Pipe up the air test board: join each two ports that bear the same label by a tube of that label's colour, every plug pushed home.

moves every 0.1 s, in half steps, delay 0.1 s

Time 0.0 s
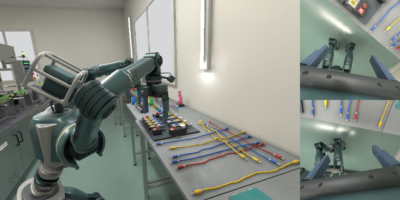C513 R504555412500600499564500423110e466522351 L474555487501600500565499424110e403515505

hold
R500498500 L500498500
R500490500e500490500 L500490500e500490500
R500478500e500478500 L500478500e500478500
R500468500e500466500 L500466500e500464500
R500458500e500458500 L500458500e500458500
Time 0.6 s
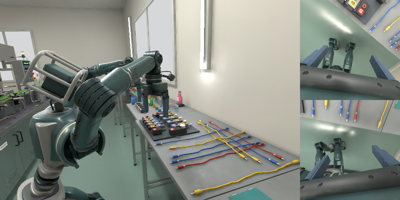C513 R504552412500600499564500423110e466520351 L474552487501600500565499424110e403513505

R500450500e500452502 L500450500e500456498
R500446500e498452504 L500446500e502456496
R500450500e500454502 L500450500e502456498
R500456500e500456500 L500456500e500456500
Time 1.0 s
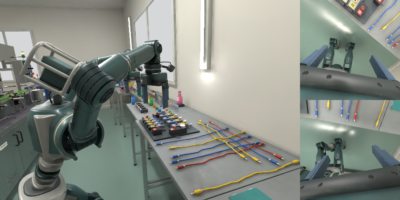C513 R505542412500600499564500423110e466511352 L474542487501600500565499424110e403504505

R500458500e500458500 L500458500e500456502
R500456500e500456500 L500456500e500456500
R500454500e500456500 L500454500e500456500
R500458500e500458500 L500458500e500456500
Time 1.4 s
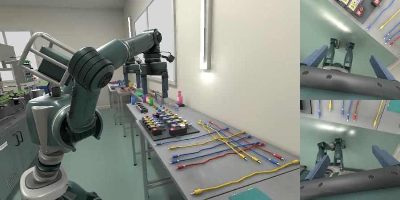C513 R505533412500600499564500423110e466501352 L474533487501600500565499424110e403495505

R500458500e500458500 L500458500e500456500
R500460500e500458498 L500460500e500458502
R500458500e500456500 L500458500e500456502
R500458500e500456500 L500458500e500456500
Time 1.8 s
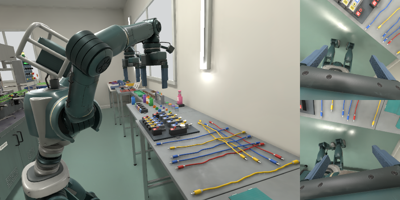C513 R505524412500600499564500423110e466492352 L474524487501600500565499424110e403486505

R500456500e500458500 L500456500e500456500
R500456500e500458500 L500454500e500458500
R500458500e500458500 L500458500e500458500
R500458500e500458500 L500460500e500458500
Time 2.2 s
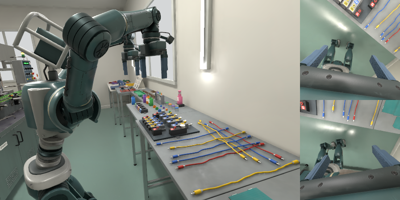C513 R504515412500600499564500423110e466483352 L474515487501600500565499424110e403477505

R500458500e500458500 L500460500e500458500
R500458500e500458500 L500458500e500458500
R500462500e500458498 L500460500e500458500
R500468500e502462496 L500468500e498458502
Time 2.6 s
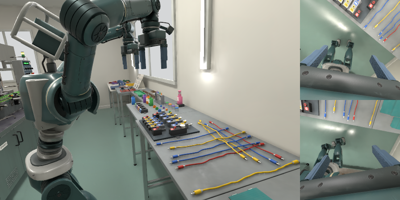C513 R504506412500600499564500423110e466475352 L474506487501600500565499424110e403468505

R500478500e502470496 L500478500e498466504
R500488500 L500488500e500482502
hold
hold
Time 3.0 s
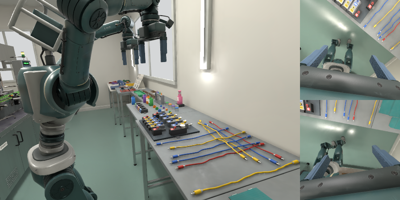C513 R504501412500600499564500423110e466468351 L474501487501600500565499424110e403461506

R496504504512514510496 L481500513
R490508508523528521488 L463502528
R485510513535542533500 L442504546
R483506519538550542493 L432508553e428482553
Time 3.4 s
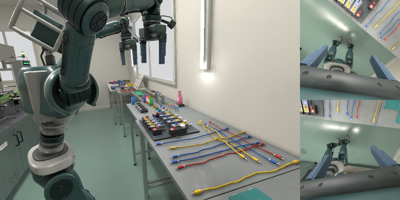C513 R504502412493599508556510418099e467471349 L471501490501600500565499424110e399460509

R487500523540552550500 L426510557e422486553
R489494526538550554492 L424512555e422492551
R493486524536548558500 L424514555e422500551
R495480524532548559493 L424516555e422504547
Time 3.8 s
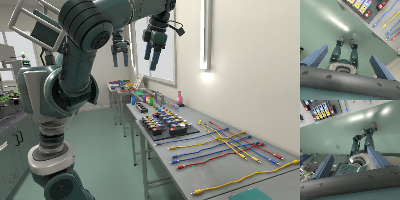C513 R501503417470587541515546412084e470481342 L456504501501600500565499424110e383458520

R501474522529544563500e507544478 L424520553e422510545
R507470520527540567493e507542480 L422522551e426520549
R513466517525534571500e509542484 L422524549e428530551
R517464515523530573494e508538488 L424526547e432544557
